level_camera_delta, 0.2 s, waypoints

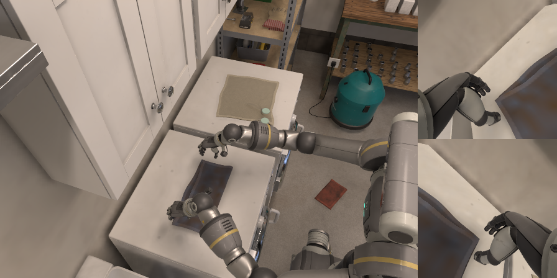R -37 1147 828, 0 100 0, -94 0 35, 46, tips 12 10 104, 18 69 105, 3 69 105, -11 68 102, -23 71 92. L -141 1146 546, 0 100 0, 94 0 -35, 45, tips 12 -11 104, 18 -69 105, 3 -69 105, -10 -68 102, -23 -70 92. Camera 1239, -3 78 62, 100 3 0

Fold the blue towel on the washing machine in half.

R526459490500500500520t500489500i500511500m500511500r500512500l500510497 L525459491500500500520t500512500i500489500m500489500r500489500l500491498
